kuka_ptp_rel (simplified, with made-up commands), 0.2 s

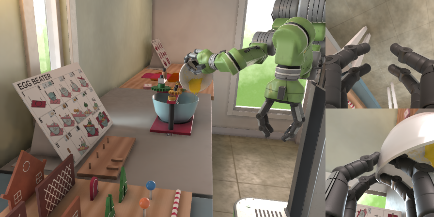R joints -61 31 46 11 43 143 15, 515 105 1098, 64 -76 -14, -39 -17 -90, 0, tips 19 -4 145, 18 10 144, -18 6 144, -18 -7 146. L joints 66 -23 88 51 112 157 22, 243 555 984, 0 0 -100, -91 41 0, 29, tips 19 22 147, 18 -22 147, -18 -22 147, -18 22 146. Torso joints 743. Base. Camera 451 1302 1269, 14 -94 -31, -99 -16 3

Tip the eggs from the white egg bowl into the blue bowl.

R: PTP_REL {A1 -0.18, A2 1.32, A3 -1.68, A4 -0.94, A5 -1.08, A6 0.50, A7 -0.01}
